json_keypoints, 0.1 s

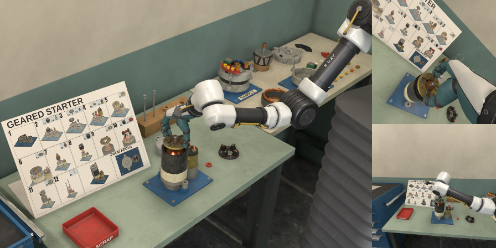R 537 -351 191, 0 0 -100, 25 -97 0, 63, tips 16 8 125, 23 88 125, 6 84 125, -10 43 56, -22 42 51. Base. Camera 1197 760 1107, -44 -71 -56, -86 50 5
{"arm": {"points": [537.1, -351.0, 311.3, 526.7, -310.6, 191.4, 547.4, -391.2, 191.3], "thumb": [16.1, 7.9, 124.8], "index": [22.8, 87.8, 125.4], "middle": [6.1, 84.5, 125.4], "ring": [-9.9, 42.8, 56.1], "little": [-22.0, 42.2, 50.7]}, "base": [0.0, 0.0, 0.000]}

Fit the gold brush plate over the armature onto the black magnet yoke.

{"arm": {"points": [537.6, -351.2, 305.5, 529.2, -318.0, 185.5, 546.0, -384.0, 185.4], "thumb": [16.2, 19.5, 124.1], "index": [22.1, 80.0, 125.4], "middle": [6.2, 79.8, 124.3], "ring": [-10.0, 42.6, 56.1], "little": [-21.7, 42.2, 50.7]}, "base": [-0.1, -0.1, 0.000]}
